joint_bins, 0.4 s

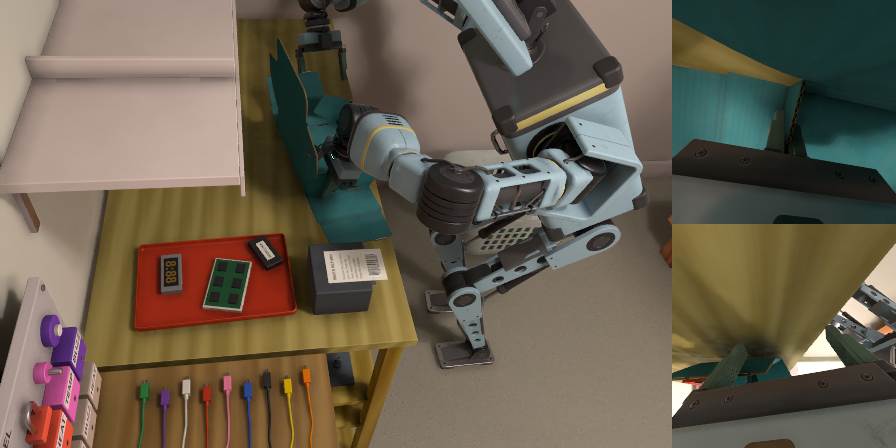R joints 136 62 -104 90 -51 78 -89, 522 -298 48, -14 55 -82, -93 -36 -8, 110. L joints 139 28 -107 106 -96 74 -87, 547 104 18, 27 0 -96, 25 -97 6, 3. Torso joints 277. Base. Camera 690 1017 936, -13 -66 -74, -99 9 9

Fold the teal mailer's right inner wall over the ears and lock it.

137 133 136 149 122 119 143 255 128 121 126 122 130 134 127 0 128 128 128 128
